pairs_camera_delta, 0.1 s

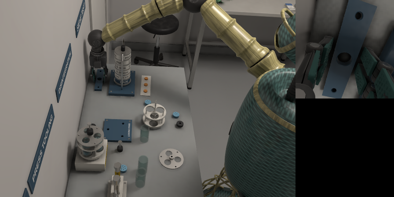R -250 -110 1634, -6 73 68, 100 2 6, 48. Camera 1868, 7 -73 -68

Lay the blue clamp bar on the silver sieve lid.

position x=-1 y=+1 z=+0 grip=-40
